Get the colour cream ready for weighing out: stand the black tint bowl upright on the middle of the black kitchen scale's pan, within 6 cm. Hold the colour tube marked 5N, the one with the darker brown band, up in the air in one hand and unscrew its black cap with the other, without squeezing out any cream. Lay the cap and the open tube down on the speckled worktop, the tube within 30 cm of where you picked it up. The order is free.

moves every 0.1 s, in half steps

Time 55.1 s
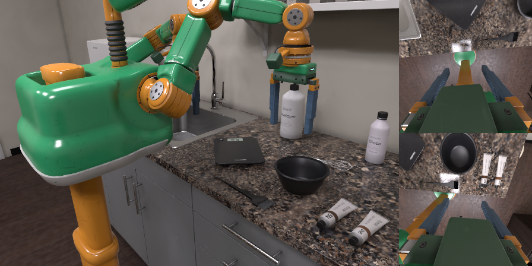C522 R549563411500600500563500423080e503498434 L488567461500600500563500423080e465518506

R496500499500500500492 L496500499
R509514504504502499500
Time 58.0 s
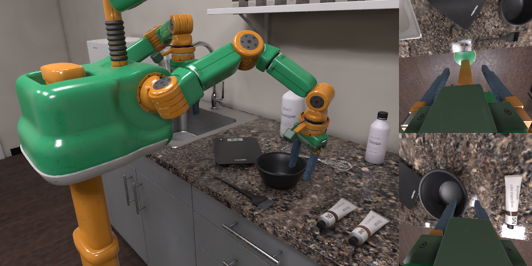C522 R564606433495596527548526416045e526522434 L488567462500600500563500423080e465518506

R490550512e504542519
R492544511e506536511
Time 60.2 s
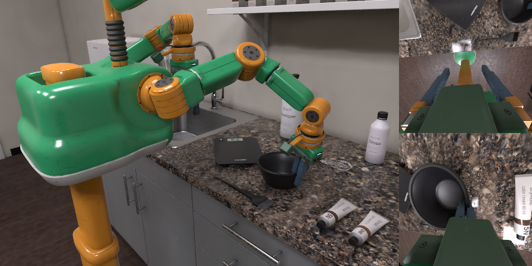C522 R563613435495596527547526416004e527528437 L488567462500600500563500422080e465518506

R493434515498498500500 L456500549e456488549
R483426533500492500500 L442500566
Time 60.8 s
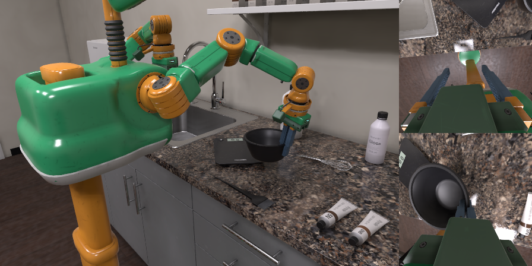C522 R557598453490597524563525427004e517521445 L472567481501600500563499422080e448520523

R465500595504464503500
R466500593502464502500
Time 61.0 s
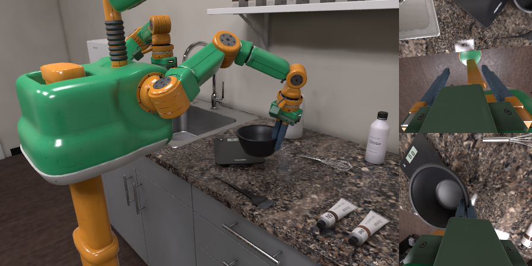C522 R554598463486596522572525436004e514522449 L472567481500600500563500422080e447520524

R464500593502464500500
R463500595504464501500
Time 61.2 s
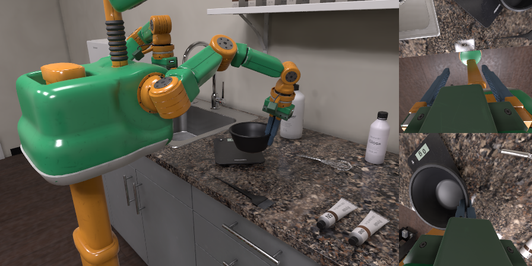C522 R550598473484597520580525446004e512524451 L472567481500600500563500422080e447520524

R462502594504464501500
R465508589504466501500
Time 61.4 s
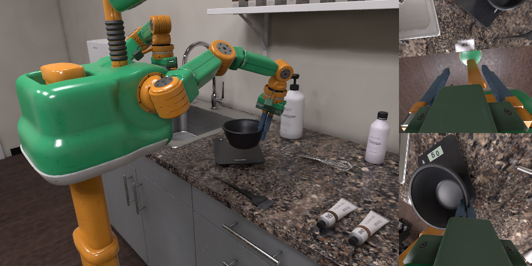C522 R547598483481597517587525457004e511528453 L472567481500600500563500422080e447520524

R471516578504472501500
R480534553504484501500
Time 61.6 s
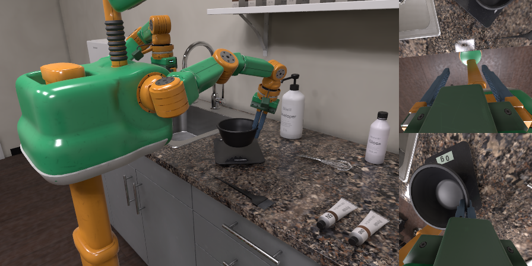C522 R544601490480597516590525465004e513533453 L472567481500600500563500422080e447520524

R486548528
R494542509
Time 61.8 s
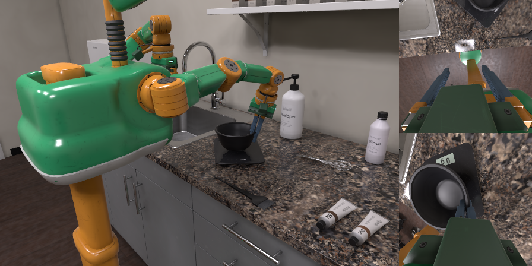C522 R543606493479597516591525466004e515539453 L472567481500600500563500422080e447520524

R496526501504500501500
R496512497
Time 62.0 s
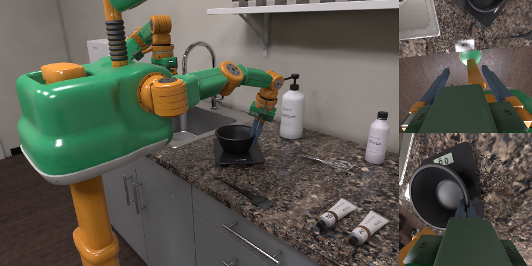C522 R543608493479596517591526466004e516541452 L472567481500600500563500422080e447520524

hold
hold
hold
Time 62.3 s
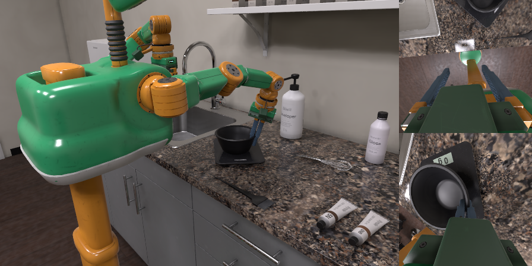C522 R543609493479596517591526466004e516542452 L472567481500600500563500422080e447520524

hold
R495498495500500502500
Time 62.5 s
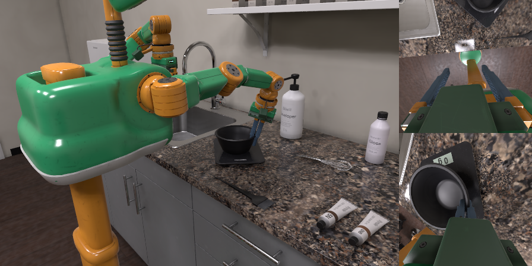C522 R543609493479596517591526466004e516542452 L472567481500600500563500422080e447520524

L496498497
hold
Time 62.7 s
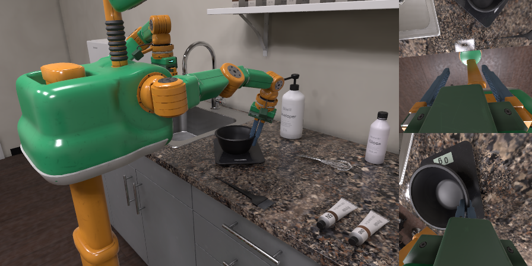C522 R543609493478596517590526466004e516543451 L472566481500600500563500422080e447520524

L496500497
hold
hold
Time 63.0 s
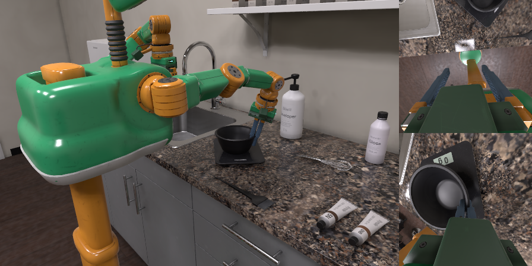C522 R543609493478596517590526466004e517543451 L472567481500600500563500423080e447520524

R496500497 L498500498
R496502497500500500524
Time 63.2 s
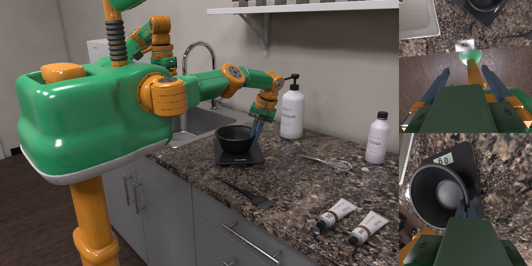C522 R543609493478596517590526466006e517543451 L472567481500600500563500423080e447520524

R497502495
hold
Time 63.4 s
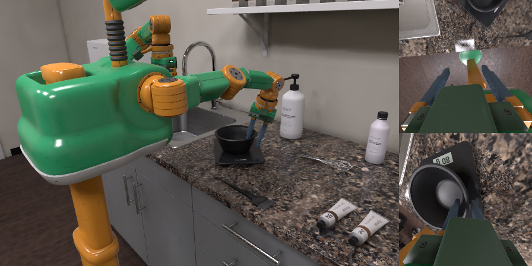C522 R544609493478596517590526466028e517544450 L472567481500600500563500423080e447520523

R495500495
hold
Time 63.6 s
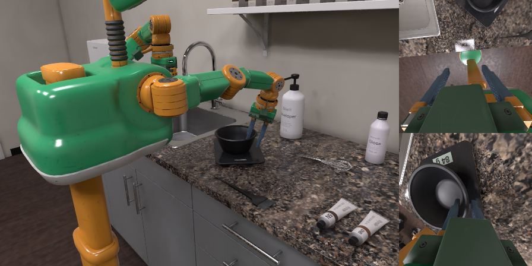C522 R544609493478596517590526466028e517544451 L472567481500600500563500423080e447520524

hold
hold
hold
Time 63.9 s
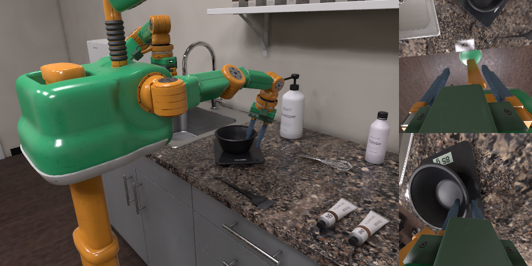C522 R543609493478596517590526466028e517543451 L472567481500600500563500422080e447520524

R506464491 L529502487498506487494
R515430485500500498503 L559506477497512473489
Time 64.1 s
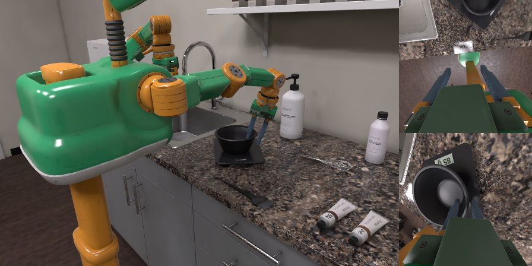C522 R545604493479596517590526466028e518542450 L476567480506600499561496421069e448520523

R523418464498502498500 L573506471496514467500
R529430442496506497503 L575506472496514467494e513508494
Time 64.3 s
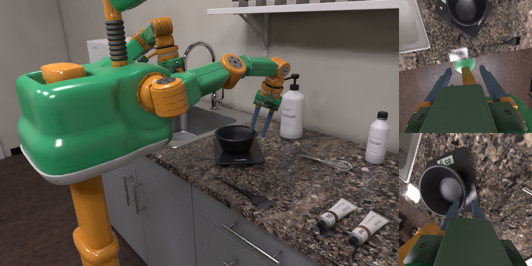C522 R548596489480596517590525465034e517536450 L484568477517598497556488418063e450521522

R532458419494512497500e481452503 L575506472496514467500
R531488400493514495504 L575504472495514464494
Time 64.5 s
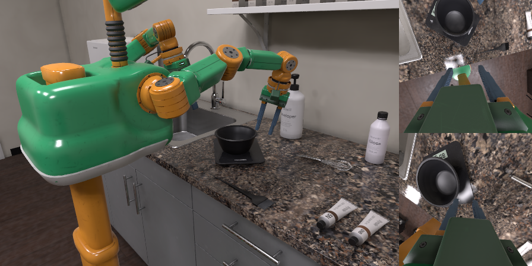C522 R552592480482597516589524460038e516531450 L492568474528596495550481415057e452522521

R531502394491514492500 L573504471494514466500
R531506390491516494504 L574504474497516465494
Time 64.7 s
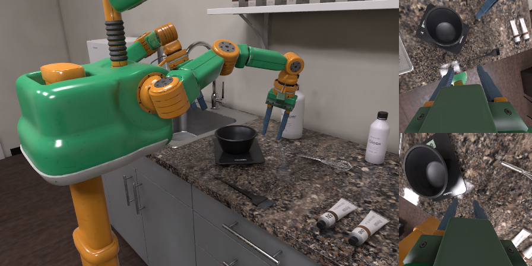C522 R555593469485598515587521455042e514527451 L500569471539592491542474413051e453524521

R533508390491516494500 L574504474497514465500
R533508390489516494504 L575502472495514464494
